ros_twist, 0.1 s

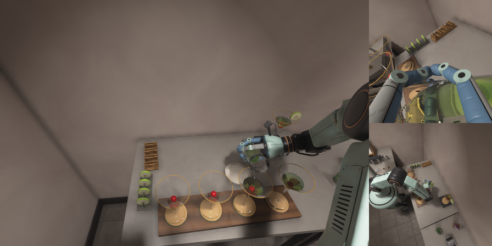R 469 -55 222, 21 91 -37, 47 -43 -77, 5, tips 0 -3 144, 7 3 145, -18 10 141. Base. Camera 54 203 751, 75 -6 -66, -8 -100 0

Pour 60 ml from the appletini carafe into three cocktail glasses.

twist: {linear: {x: 0.007, y: 0.078, z: 0.038}, angular: {x: 0.00, y: 0.00, z: 0.00}}
gripper: {position: 0.016}
thumb: {thumb_x: 0.000, thumb_y: 0.000, thumb_z: 0.000}
index: {index_x: 0.000, index_y: 0.000, index_z: 0.000}
middle: {middle_x: 0.000, middle_y: 0.000, middle_z: 0.000}
cmd_vel: {linear: {x: 0.000, y: 0.000}, angular: {z: 0.00}}
